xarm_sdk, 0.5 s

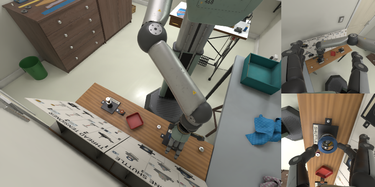R 593 -75 81, 1 -1 -100, 99 -17 1, 51, tips 0 -36 145, 23 87 141, 0 32 147, -23 78 145. L 432 38 636, 52 -69 -50, -78 -63 5, 126, tips 0 76 145, 23 -74 147, 0 -74 147, -23 -74 147. Base. Camera 810 -239 756, -55 -6 -83, -17 98 4
right.set_servo_cartesian([593.3, -74.8, 80.8, 179.4, 0.5, 80.4])
right.set_gripper_position(346)
right.move_thumb(0.0, -36.5, 145.0)
right.move_index(23.0, 86.7, 141.5)
right.move_middle(0.0, 32.5, 146.5)
right.move_ring(-23.0, 77.8, 144.6)
left.set_servo_cartesian([432.1, 38.2, 636.3, 174.7, -60.1, -46.6])
left.set_gripper_position(850)
left.move_thumb(0.0, 75.7, 144.9)
left.move_index(23.0, -74.1, 146.5)
left.move_middle(0.0, -74.1, 146.5)
left.move_ring(-23.0, -74.1, 146.5)
base.move(0.0, 0.0, 0.0)

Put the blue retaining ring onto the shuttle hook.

right.set_servo_cartesian([590.8, -72.2, 75.7, 179.4, 0.6, 80.4])
right.set_gripper_position(245)
right.move_thumb(0.0, -28.8, 143.8)
right.move_index(23.0, 86.6, 141.6)
right.move_middle(0.0, 20.3, 144.4)
right.move_ring(-23.0, 77.4, 144.7)
left.set_servo_cartesian([431.9, 38.1, 636.4, 174.8, -60.0, -46.7])
base.move(0.1, -0.2, 0.0)
